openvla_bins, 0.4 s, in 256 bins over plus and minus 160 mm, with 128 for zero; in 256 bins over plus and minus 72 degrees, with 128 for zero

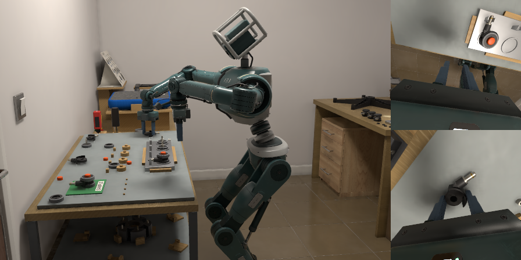R -261 14 2249, 1 97 24, 93 8 -36, 47. L -63 28 1617, 3 97 25, -10 -24 96, 31. Base. Camera 585, -2 -97 -24

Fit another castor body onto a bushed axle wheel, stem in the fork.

135 112 109 128 99 119 85 128 128 128 128 128 128 71 128 128 128
